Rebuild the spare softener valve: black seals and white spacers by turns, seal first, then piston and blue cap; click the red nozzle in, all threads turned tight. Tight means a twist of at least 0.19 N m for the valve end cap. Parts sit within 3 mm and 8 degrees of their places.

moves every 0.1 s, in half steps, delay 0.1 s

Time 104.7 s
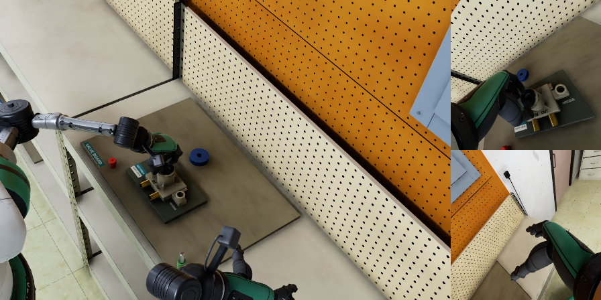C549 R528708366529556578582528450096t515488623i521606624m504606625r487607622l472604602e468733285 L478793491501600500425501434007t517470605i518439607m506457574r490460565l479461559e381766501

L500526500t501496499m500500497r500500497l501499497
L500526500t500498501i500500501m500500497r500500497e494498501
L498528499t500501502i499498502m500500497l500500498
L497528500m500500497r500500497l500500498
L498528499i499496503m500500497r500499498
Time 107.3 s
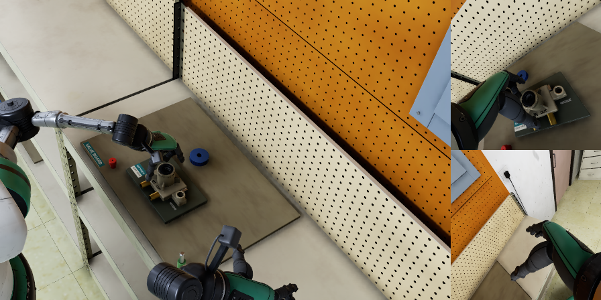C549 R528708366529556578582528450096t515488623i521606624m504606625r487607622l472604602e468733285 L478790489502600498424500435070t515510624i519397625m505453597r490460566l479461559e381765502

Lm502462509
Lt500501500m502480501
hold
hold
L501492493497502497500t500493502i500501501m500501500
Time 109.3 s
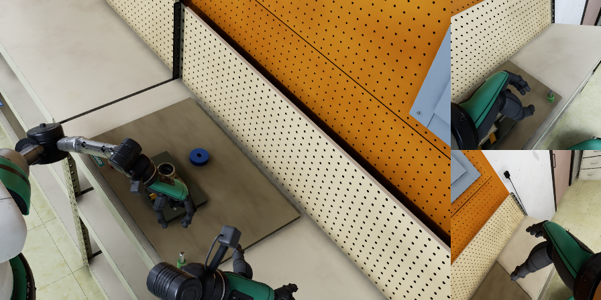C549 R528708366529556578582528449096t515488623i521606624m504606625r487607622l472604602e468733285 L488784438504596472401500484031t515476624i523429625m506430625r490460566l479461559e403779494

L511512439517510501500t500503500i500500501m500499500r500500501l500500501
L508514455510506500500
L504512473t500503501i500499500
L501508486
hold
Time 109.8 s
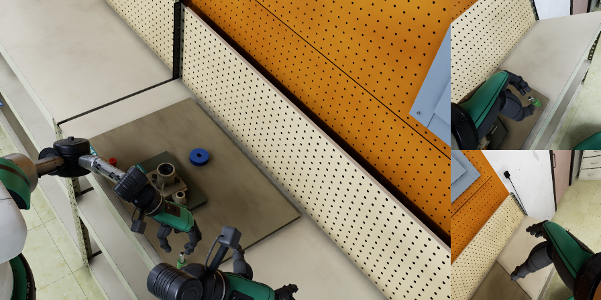C549 R528708366529556578582528450096t515488623i521606624m504606625r487607622l472604602e468733285 L491788424501599486400500493031t515476624i523430626m506430625r490460566l479461559e418781486

hold
hold
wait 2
L503508503
L508520506
L509532508
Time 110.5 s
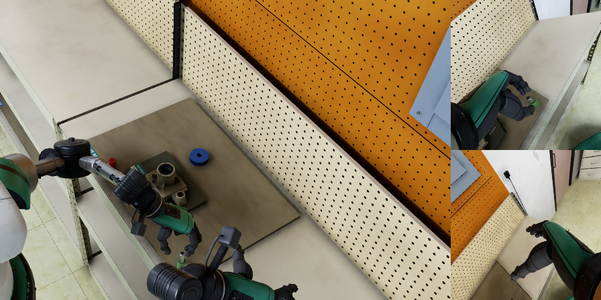C549 R528708366529556578582528450096t515488623i521606624m504606625r487607622l472604602e468733285 L491789423501599485400500493032t515477624i523430625m506430625r490460566l479461559e417782486

L508538506
L505532504
L502520501
hold
hold
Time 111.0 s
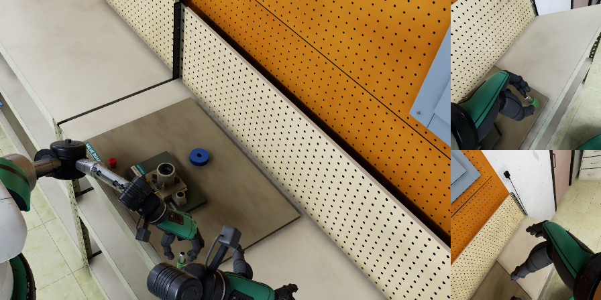C549 R528708366529556578582528450096t515488623i521606624m504606625r487607622l472604602e468733285 L493796425501599485400500493032t515477624i523430625m506430625r490460566l479461559e414784486

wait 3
Lt500494500i500504500m500504500
hold
Li500504500m500504500
Lt500495500i500505500m500504500
Lt500496500m500504500
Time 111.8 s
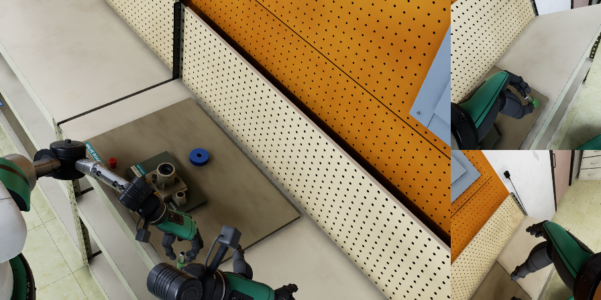C549 R528708366529556578582528450096t515488623i521606624m504606625r487607622l472604602e468733285 L493797425501599485400500493023t515472624i523434625m506434625r490460566l479461559e414784486

Lt500496500i500505500m500504500
Lt500496500i500505500m500504500
Lt500496500i500505500m500504500
Lt500495500i500505500m500504500
Lt500495500i500505500m500504500
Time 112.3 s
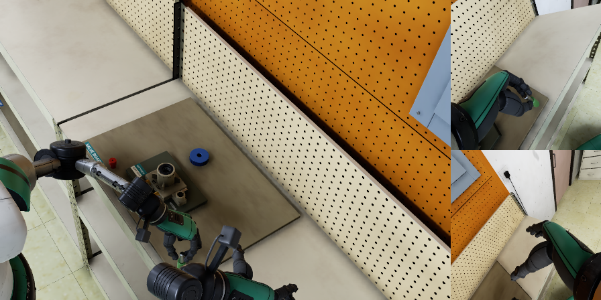C549 R528708366529556578582528450096t515488623i521606624m504606625r487607622l472604602e468733285 L493797425501599485400500493010t515466625i524441625m506440625r490460566l479461559e414784486

Lt500495500i500505500m500504500
Lt500498499i500501499m500501500
Lt500494498i499502499m500502499r500500499l500500499
Lt501490496i499503498m500503498r500500497l501500497
L500496500
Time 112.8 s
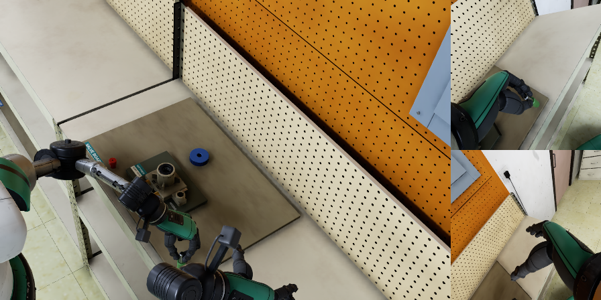C549 R528708366529556578582528450096t515488623i521606624m504606625r487607622l472604602e468733285 L493797425501599485400500493005t515463625i524444625m506442626r490460566l479461559e414784486

L497486500i499505498m499504498r500500497
L497476500t500492498m499505498r500500497l501500498
L500468500l500500498
L500472500r500500497l500500498
L500486500r500500497l500500498
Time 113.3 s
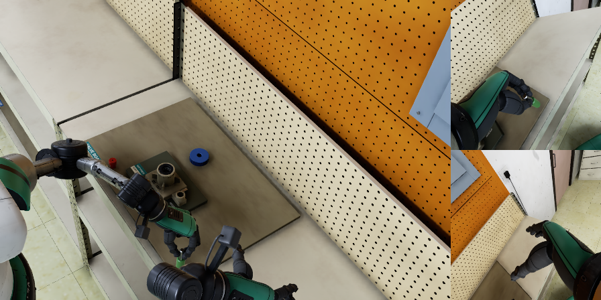C549 R528708366529556578582528450096t515488623i521606624m504606625r487607622l472604602e468733285 L493792425501599485400500493003t516462624i524444625m506442625r490460561l479461555e416783486

hold
Lr500499497l500499498
hold
L497492503
L496478507500498500500
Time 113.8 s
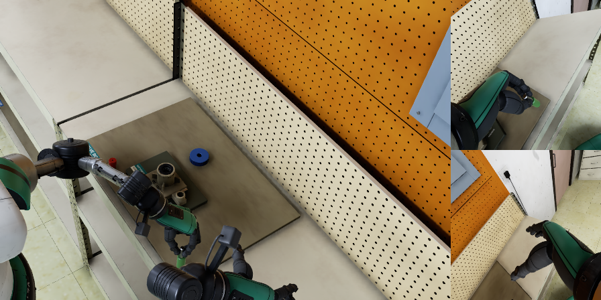C549 R528708366529556578582528450096t515488623i521606624m504606625r487607622l472604602e468733285 L493791425501599485400500493003t516462624i524444625m506442625r491459557l479460552e416783486

L494464521500496500500i499504499r499499499l500499499
L490452538500494500500
L486446561501490498500
L481448583501486498500r500498499l500499499
L477454598501482498500
